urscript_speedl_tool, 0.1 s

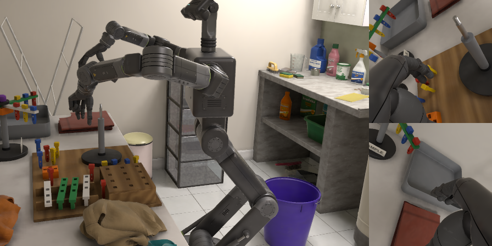R -422 417 2066, 0 100 0, -99 0 -12, 96, tips 15 -12 123, 21 106 124, 4 106 125, -13 107 122, -28 104 102. L -365 510 1600, 0 100 -3, 54 -2 -84, 76, tips 15 -1 124, 23 -92 125, 6 -92 125, -10 -40 66, -21 -39 60. Base. Camera 1542, 1 30 95, 100 -4 0

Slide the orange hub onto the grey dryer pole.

speedl(in_tool([0.000, 0.000, 0.000, 0.00, 0.00, 0.00]), a=5) # right
rq_move(0) # right
set_thumb([0.000, 0.000, 0.000]) # right
set_index([0.000, 0.000, 0.000]) # right
set_middle([0.000, 0.000, 0.000]) # right
set_ring([0.000, 0.000, 0.000]) # right
set_little([0.000, 0.000, 0.000]) # right
speedl(in_tool([-0.131, -0.046, 0.122, 0.01, 0.04, -1.41]), a=5) # left
rq_move(55) # left
set_thumb([0.000, 0.000, 0.000]) # left
set_index([0.000, 0.000, 0.000]) # left
set_middle([0.000, 0.000, 0.000]) # left
set_ring([0.000, 0.000, 0.000]) # left
set_little([0.000, 0.000, 0.000]) # left
set_base([0.000, 0.000, 0.00])
